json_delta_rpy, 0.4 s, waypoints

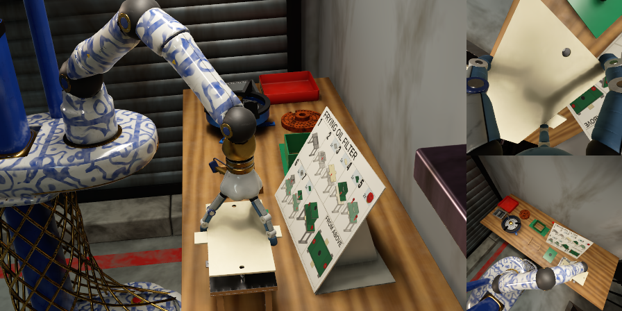R 438 -387 157, -1 2 -100, 99 14 -1, 142, tips 0 -87 142, 81 47 139, -82 47 138. Base. Camera 391 -1473 939, 3 87 -49, 100 -7 -6

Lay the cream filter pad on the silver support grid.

{"arm": {"position": {"x": 1.0, "y": -0.1, "z": -11.5}, "rotation": {"roll": -0.3, "pitch": -0.2, "yaw": 0.0}, "thumb": {"thumb_x": 0.0, "thumb_y": 10.6, "thumb_z": 3.9}, "index": {"index_x": -18.7, "index_y": -6.8, "index_z": 8.0}, "middle": {"middle_x": 22.0, "middle_y": -10.0, "middle_z": 10.0}}, "base": {"forward": 0.0, "left": 0.2, "turn_left": 0.0}}
